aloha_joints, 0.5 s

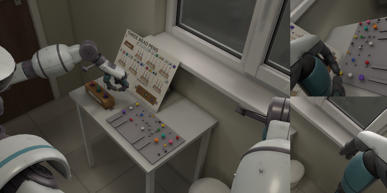R joints 63 103 -20 109 95 -64 16, 594 -582 1175, -1 0 -100, 100 0 -1, 119, tips 21 -14 152, 30 130 154, 6 130 155. L joints 74 46 -44 99 76 -65 -22, 759 177 857, 4 -5 -100, -53 85 -7, 0, tips 24 -44 133, 28 -71 135, 9 -55 80. Torso joints 417. Base. Camera -16 -640 1823, 57 47 -67, 64 -77 0
[1.290, 0.801, -0.774, 1.727, 1.327, -1.130, -0.385, 0.00, 0.024, -0.044, 0.133, 0.028, -0.071, 0.135, 0.009, -0.055, 0.080, 1.094, 1.796, -0.352, 1.909, 1.666, -1.121, 0.282, 1.00, 0.021, -0.014, 0.152, 0.030, 0.130, 0.154, 0.006, 0.130, 0.155, 0.417, 0.000, 0.000, 0.000]

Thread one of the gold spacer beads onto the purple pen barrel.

[1.296, 0.926, -0.715, 1.715, 1.480, -1.169, -0.493, 0.00, 0.025, -0.048, 0.131, 0.028, -0.066, 0.133, 0.009, -0.055, 0.080, 1.092, 1.794, -0.350, 1.907, 1.665, -1.124, 0.281, 1.00, 0.021, -0.014, 0.152, 0.030, 0.130, 0.154, 0.006, 0.130, 0.155, 0.417, 0.000, 0.000, 0.000]
